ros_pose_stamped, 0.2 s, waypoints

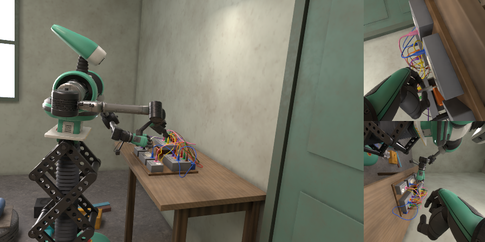R 437 -347 260, 61 40 -68, -46 88 11, 10, tips 17 30 106, 17 65 108, 6 43 74, -10 40 66, -21 39 60. L 414 95 90, 60 70 -39, -78 63 -6, 0, tips 17 -36 106, 19 -56 108, 6 -46 62, -10 -43 56, -22 -42 51. Base. Camera 263 -1630 545, 19 97 -16, 98 -18 9
right_pose: {position: {x: 0.4367, y: -0.3471, z: 0.2604}, orientation: {x: -0.196, y: 0.895, z: 0.144, w: 0.374}}
right_gripper: {position: 0.0096}
right_thumb: {thumb_x: 0.0171, thumb_y: 0.0295, thumb_z: 0.1064}
right_index: {index_x: 0.0175, index_y: 0.0649, index_z: 0.1077}
right_middle: {middle_x: 0.0064, middle_y: 0.0434, middle_z: 0.0742}
right_ring: {ring_x: -0.0098, ring_y: 0.0404, ring_z: 0.0661}
right_little: {little_x: -0.0211, little_y: 0.0388, little_z: 0.0597}
left_pose: {position: {x: 0.4142, y: 0.0950, z: 0.0900}, orientation: {x: -0.374, y: 0.744, z: 0.216, w: 0.511}}
left_gripper: {position: 0.0003}
left_thumb: {thumb_x: 0.0170, thumb_y: -0.0356, thumb_z: 0.1055}
left_index: {index_x: 0.0186, index_y: -0.0563, index_z: 0.1082}
left_middle: {middle_x: 0.0061, middle_y: -0.0456, middle_z: 0.0624}
left_ring: {ring_x: -0.0099, ring_y: -0.0434, ring_z: 0.0560}
left_little: {little_x: -0.0224, little_y: -0.0424, little_z: 0.0510}
base: {forward: 0.0000, left: 0.0000, turn_left: 0.000}

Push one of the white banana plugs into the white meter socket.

right_pose: {position: {x: 0.4372, y: -0.3473, z: 0.2602}, orientation: {x: -0.196, y: 0.895, z: 0.144, w: 0.374}}
right_gripper: {position: 0.0101}
right_thumb: {thumb_x: 0.0167, thumb_y: 0.0287, thumb_z: 0.1064}
right_index: {index_x: 0.0173, index_y: 0.0654, index_z: 0.1072}
right_middle: {middle_x: 0.0063, middle_y: 0.0437, middle_z: 0.0738}
right_ring: {ring_x: -0.0098, ring_y: 0.0407, ring_z: 0.0655}
right_little: {little_x: -0.0213, little_y: 0.0392, little_z: 0.0593}
left_pose: {position: {x: 0.4143, y: 0.0949, z: 0.0897}, orientation: {x: -0.374, y: 0.743, z: 0.215, w: 0.511}}
left_gripper: {position: 0.0000}
left_thumb: {thumb_x: 0.0220, thumb_y: -0.0596, thumb_z: 0.0895}
left_index: {index_x: 0.0239, index_y: -0.0352, index_z: 0.0920}
left_middle: {middle_x: 0.0061, middle_y: -0.0456, middle_z: 0.0625}
left_ring: {ring_x: -0.0102, ring_y: -0.0441, ring_z: 0.0553}
left_little: {little_x: -0.0221, little_y: -0.0424, little_z: 0.0511}
base: {forward: 0.0003, left: -0.0001, turn_left: 0.000}
